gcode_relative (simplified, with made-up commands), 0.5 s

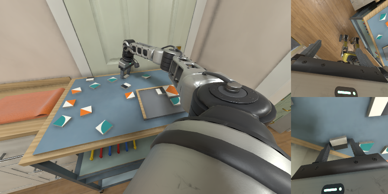R 583 -496 29, 30 5 -95, -14 99 0, 63. L 344 299 418, 0 0 -100, 0 -100 0, 110. Base. Head -54 41. Camera 90 -68 368, 44 -61 -65, -81 -59 0

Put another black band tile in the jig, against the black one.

T1 G91 G1 X0.4 Y-0.1 Z-1.8 A0.0 B0.0 C0.0 S42.4
